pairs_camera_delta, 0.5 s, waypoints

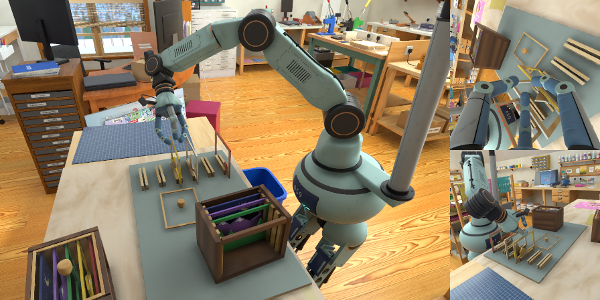R -156 -37 887, 25 93 -26, -24 32 92, 26, tips 0 -21 147, 18 10 146, -18 11 146. Base. Camera 1501, 2 -86 -52

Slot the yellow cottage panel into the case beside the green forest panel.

position x=-3 y=+28 z=+16 rotation rx=+0.1 ry=+0.1 rz=+0.2 grip=-1 thumb thumb_x=+0 thumb_y=+0 thumb_z=+0 index index_x=+0 index_y=+0 index_z=+0 middle middle_x=+0 middle_y=+0 middle_z=+0 | base forward=+0 left=+0 turn_left=+0.0
